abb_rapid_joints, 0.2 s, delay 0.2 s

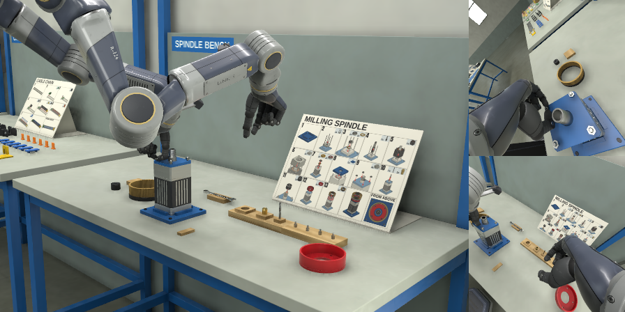R joints 77 40 -56 88 68 -84 -21, 465 -350 1152, -8 33 -94, 96 26 1, 12, tips 15 28 125, 15 66 125, 6 44 74, -10 40 66, -21 39 60. L joints -13 55 -74 44 37 -107 151, 477 33 1010, 0 0 -100, 8 -100 0, 1, tips 18 -33 107, 19 -56 108, 6 -43 74, -10 -40 66, -22 -39 60. Torso joints 843. Base. Camera -478 -1222 1382, 70 68 -22, 70 -71 1
T_ROB_R: MoveAbsJ [77.3,39.9,-55.5,88.1,67.6,-84.1,-20.6], vmax, fine, tool0;
T_ROB_R: g_MoveTo 11.6;
T_ROB_R: Set_thumb [15.0,28.3,124.6];
T_ROB_R: Set_index [15.3,66.1,125.1];
T_ROB_R: Set_middle [6.4,43.9,74.5];
T_ROB_R: Set_ring [-9.6,39.9,65.7];
T_ROB_R: Set_little [-21.5,39.2,59.5];
T_ROB_L: MoveAbsJ [-13.1,54.8,-74.2,43.7,36.6,-107.1,150.8], vmax, fine, tool0;
T_ROB_L: g_MoveTo 1.4;
T_ROB_L: Set_thumb [17.7,-33.4,106.7];
T_ROB_L: Set_index [18.6,-56.4,108.5];
T_ROB_L: Set_middle [5.8,-43.2,73.8];
T_ROB_L: Set_ring [-9.6,-40.0,66.2];
T_ROB_L: Set_little [-21.6,-38.5,59.6];
Set_torso [842.8];
Set_base [0.0,0.0,0.0];

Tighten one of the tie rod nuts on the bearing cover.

T_ROB_R: MoveAbsJ [77.4,40.0,-55.5,88.1,67.7,-84.2,-20.6], vmax, fine, tool0;
T_ROB_R: g_MoveTo 11.1;
T_ROB_R: Set_thumb [15.0,28.5,124.7];
T_ROB_R: Set_index [15.2,65.8,125.0];
T_ROB_R: Set_middle [6.4,44.0,74.7];
T_ROB_R: Set_ring [-9.6,39.8,65.7];
T_ROB_R: Set_little [-20.9,39.1,59.2];
T_ROB_L: MoveAbsJ [-14.3,55.2,-73.4,41.6,37.6,-107.1,151.9], vmax, fine, tool0;
T_ROB_L: g_MoveTo 0.0;
T_ROB_L: Set_thumb [18.6,-39.3,104.3];
T_ROB_L: Set_index [19.8,-51.8,105.2];
T_ROB_L: Set_middle [5.8,-43.2,70.9];
T_ROB_L: Set_ring [-9.6,-40.0,63.1];
T_ROB_L: Set_little [-20.5,-38.7,56.3];
